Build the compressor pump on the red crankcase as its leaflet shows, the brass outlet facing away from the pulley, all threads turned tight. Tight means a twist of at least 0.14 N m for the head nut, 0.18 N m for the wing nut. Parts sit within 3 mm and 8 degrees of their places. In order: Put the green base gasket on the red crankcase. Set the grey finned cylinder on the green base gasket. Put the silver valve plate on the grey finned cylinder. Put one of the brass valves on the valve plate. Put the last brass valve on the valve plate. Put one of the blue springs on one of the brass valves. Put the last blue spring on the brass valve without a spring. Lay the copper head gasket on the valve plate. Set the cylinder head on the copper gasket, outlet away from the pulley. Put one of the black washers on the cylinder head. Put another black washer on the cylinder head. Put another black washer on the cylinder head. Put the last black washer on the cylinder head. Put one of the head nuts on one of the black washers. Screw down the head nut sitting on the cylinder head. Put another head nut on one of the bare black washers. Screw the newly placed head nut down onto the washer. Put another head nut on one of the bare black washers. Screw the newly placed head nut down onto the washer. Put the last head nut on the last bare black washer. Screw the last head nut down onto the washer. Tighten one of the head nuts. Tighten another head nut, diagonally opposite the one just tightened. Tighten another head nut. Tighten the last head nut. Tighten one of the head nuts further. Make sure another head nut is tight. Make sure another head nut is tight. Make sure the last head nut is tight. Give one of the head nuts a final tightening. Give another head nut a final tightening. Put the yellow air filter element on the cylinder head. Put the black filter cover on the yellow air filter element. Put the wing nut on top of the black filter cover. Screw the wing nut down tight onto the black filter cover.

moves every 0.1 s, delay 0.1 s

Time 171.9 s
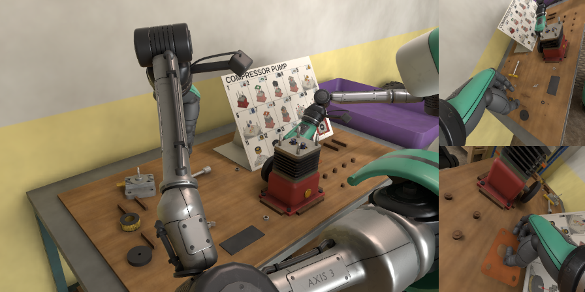C528 R563641493499600499426499433019t517522606i517569607m506544574r490541566l478539560e661581487 L488570393500600500496500400011t515472624i515435625m507457574r490460566l479461559e504572306

Rt501504500
Rt501504500
Rt500501500i500498500
Rt500502499i500496499m500500498r500500498l501500498
Rt500504499i501494499m500500497r500500497
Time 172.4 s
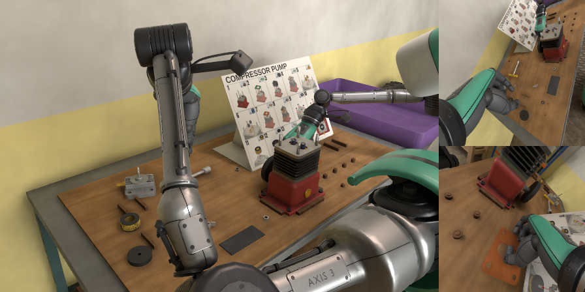C528 R563641493499600499426498433018t517524606i517570607m506544574r490541566l479539559e661581487 L488570393500600500496500400011t515472624i515435625m507457574r490460566l479461559e504572306

Rm500500497r500500497l501500497
Rt501506499m500500497r500500497
Rm500500497r500500497l501500497
Ri501494498m500500497r500500497
Rm500500497r500500497l500500498
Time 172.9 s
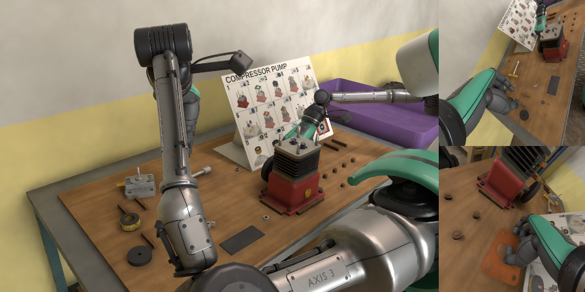C528 R563641493499600499426498433018t517524606i517569608m506544569r490540561l480539555e661581487 L488570393500600500496500400011t515472624i515435625m507457574r490460566l479461559e504572306

Rm500500497r500500497l500500498
hold
R501501500m500500497r500501498l500501498
hold
R502500499
R502498499m500501498r499501499l500501499
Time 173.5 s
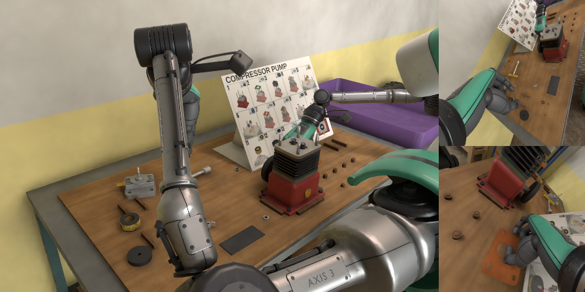C528 R563641493499600499426499433018t517524607i517569608m506544564r491541557l479540552e661581487 L488570393500600500496500400011t515472624i515435625m507457574r490460566l479461559e504572306

R502496500
R502491500
R501486499r500501499l500501500
R498475496
R495465493
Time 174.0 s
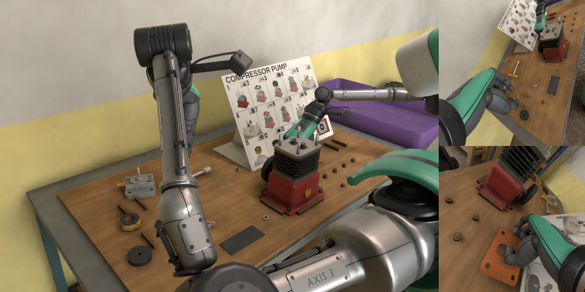C528 R563636493499600499426498433018t517524607i517569608m506545562r490542556l478542551e661580487 L488570393500600500496500400011t515472624i515435625m507457574r490460566l479461559e504572306

R492456489e489482501
R489452486e485479501
R488450484e484479500
R488450483e480480500
R487451483500501500500e479479499
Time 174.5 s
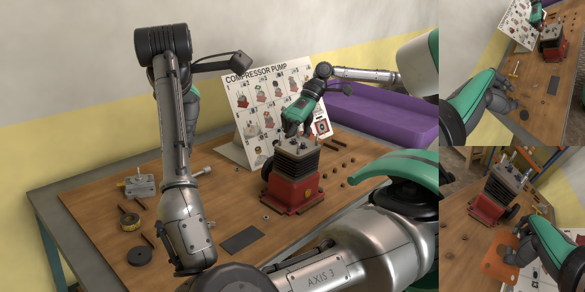C528 R558613486499600499426498433018t517524607i517569608m506545562r490543556l478542551e658570487 L488570393500600500496500400011t515472624i515435625m507457574r490460566l479461559e504572306

R485453482e476478498
R481457477
R476464471
R471474465500501501500
R469484462e463485493
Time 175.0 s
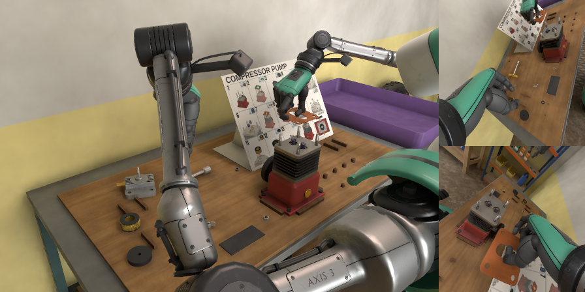C528 R547591475499600499425499434018t517524607i517569608m506545562r490543556l478542551e647561486 L488570393500600500496500400011t515472624i515435625m507457574r490460566l479461559e504572306

R470493463e463489492
R473498468t500507497e466490491
R481500477499501500500e471494492
R489500486
R496500493
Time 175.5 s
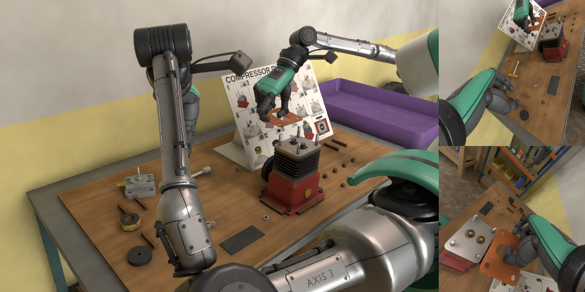C528 R534588459499600499424498435018t518524607i517569608m506545562r490543556l478542551e635557483 L487570393500600500496500400011t515472624i515435625m507457574r490460566l479461559e504572306

R501501497500500501500
hold
hold
R502500500
hold
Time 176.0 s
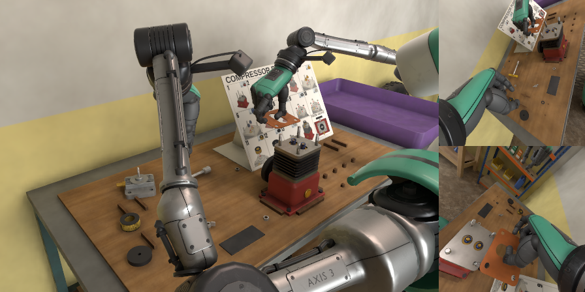C528 R533588458498600499424498435018t518524607i517569608m506545562r490543556l478542551e635557483 L488570393500600500496500400011t515472624i515435625m507457574r490460566l479461559e504572306

hold
R505501496
R510502491499500498500
R517503484498499496500
R522504477497499495500
R524505474497499495500e504497500
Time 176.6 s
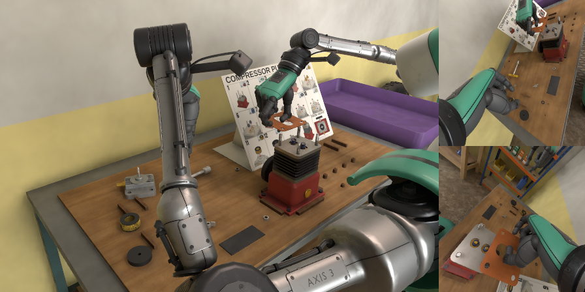C528 R538589452503600496425500434018t517524607i517569608m506545562r490543556l478542551e638558484 L488570393500600500496500400011t515472624i515435625m507457574r490460566l479461559e504572306

R523505476497499495500e501496499
R516506484
R509507492498500498500
R504507497
hold
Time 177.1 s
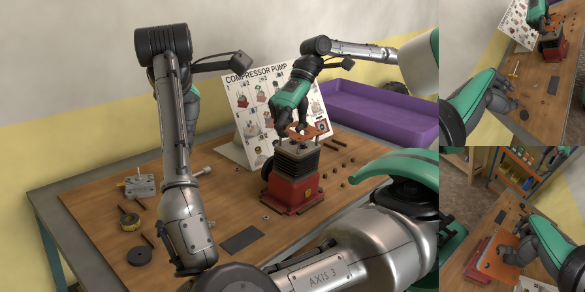C528 R545592445508599493425501434018t517524607i517569608m506545562r490543556l478542551e641558484 L488570393500600500496500400011t515472624i515435625m507457574r490460566l479461559e505572306

R502500500
hold
hold
hold
hold
R502502500499500499500
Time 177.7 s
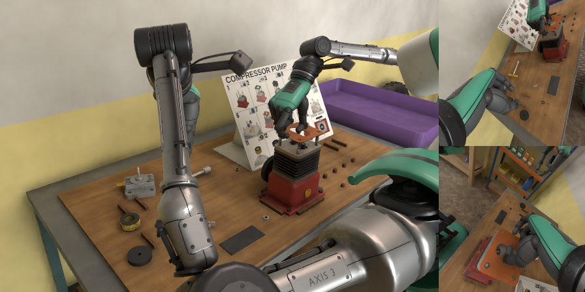C528 R545592445508599493425501434018t517524607i517569608m506545562r490543556l478542551e641558484 L488570393500600500496500400011t515472624i515435625m507457574r490460566l479461559e505572306

R502503500498500499500
R501504499
R501503500
R502502500500499500500
R502502500
